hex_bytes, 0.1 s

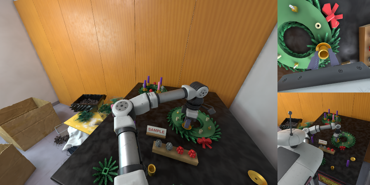R 281 425 408, -1 100 0, -37 0 -93, 30. Base. Head 19 28. Camera 487, 0 47 88, 100 0 0

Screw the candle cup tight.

8008008008007F67F7FE6800800800800800
